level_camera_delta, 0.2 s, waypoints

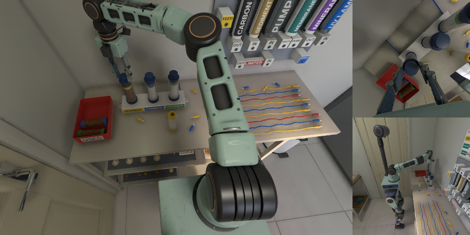R -242 516 565, 0 100 -1, 94 0 -35, 50. Base. Head -8 57. Camera 744, 0 84 55, 100 0 0

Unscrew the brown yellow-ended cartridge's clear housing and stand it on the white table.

R500499500500555500500 B500500500
